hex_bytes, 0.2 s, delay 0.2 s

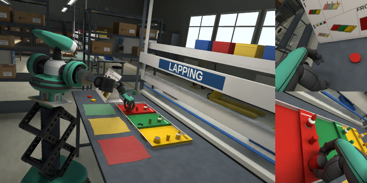R -12 581 1498, 0 100 1, 98 0 -19, 35, tips 15 20 124, 24 71 126, 6 70 125, -10 43 56, -22 42 51. L -530 491 1862, -1 100 0, -49 0 -87, 50, tips 15 -14 124, 24 -79 125, 6 -79 125, -10 -40 66, -21 -39 59. Base. Camera 1491, 3 27 96, 99 -11 0

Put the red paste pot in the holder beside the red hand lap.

800800821800800800C958008008008008008008008008008008008008008008008008008008008008007A8800800800800800800800800800800800800800800800800800800
